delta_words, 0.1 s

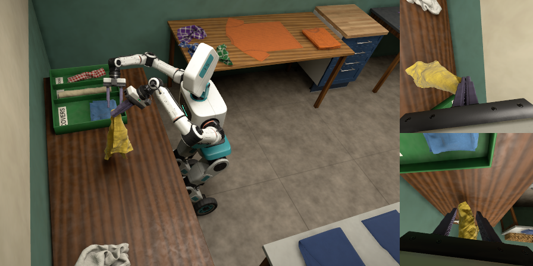R -347 1377 1385, 7 70 -71, 99 0 10, 59. L -282 1143 1095, -75 60 -27, -55 -80 -23, 2. Base. Camera 1606, 9 74 66, 99 -12 0

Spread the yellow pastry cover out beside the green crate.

R right 10 up 6 away 2 tipnear 4 cw 1 tipright 1 L left 4 up 32 away 24 tipnear 2 cw 2 tipleft 4 close 1 B500500500
